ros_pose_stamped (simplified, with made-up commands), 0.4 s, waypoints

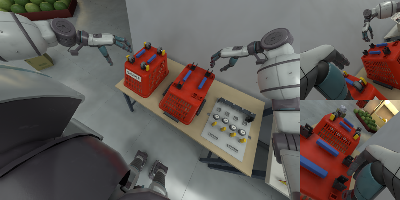R 773 -127 337, 11 3 -99, 17 98 5, 40, tips 21 28 153, 30 88 155, 6 89 154. L 481 430 417, 31 -29 -91, -68 60 -42, 119, tips 21 14 152, 30 -130 154, 6 -130 154. Base. Camera 107 31 809, 43 23 -87, 47 -88 0
right_pose: {position: {x: 0.7729, y: -0.1269, z: 0.3374}, orientation: {x: 0.089, y: 0.994, z: 0.022, w: 0.056}}
right_gripper: {position: 0.0404}
right_thumb: {thumb_x: 0.0210, thumb_y: 0.0279, thumb_z: 0.1529}
right_index: {index_x: 0.0297, index_y: 0.0884, index_z: 0.1547}
right_middle: {middle_x: 0.0060, middle_y: 0.0890, middle_z: 0.1544}
left_pose: {position: {x: 0.4814, y: 0.4301, z: 0.4169}, orientation: {x: -0.400, y: 0.890, z: -0.201, w: 0.083}}
left_gripper: {position: 0.1190}
left_thumb: {thumb_x: 0.0213, thumb_y: 0.0136, thumb_z: 0.1519}
left_index: {index_x: 0.0299, index_y: -0.1296, index_z: 0.1536}
left_middle: {middle_x: 0.0058, middle_y: -0.1301, middle_z: 0.1545}
base: {forward: 0.0000, left: 0.0000, turn_left: 0.000}

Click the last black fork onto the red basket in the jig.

right_pose: {position: {x: 0.7577, y: -0.2175, z: 0.3169}, orientation: {x: 0.096, y: 0.989, z: 0.008, w: 0.113}}
right_gripper: {position: 0.0497}
right_thumb: {thumb_x: 0.0210, thumb_y: 0.0230, thumb_z: 0.1530}
right_index: {index_x: 0.0297, index_y: 0.0935, index_z: 0.1547}
right_middle: {middle_x: 0.0060, middle_y: 0.0936, middle_z: 0.1543}
left_pose: {position: {x: 0.4812, y: 0.4298, z: 0.4170}, orientation: {x: -0.400, y: 0.891, z: -0.201, w: 0.083}}
left_middle: {middle_x: 0.0057, middle_y: -0.1301, middle_z: 0.1545}
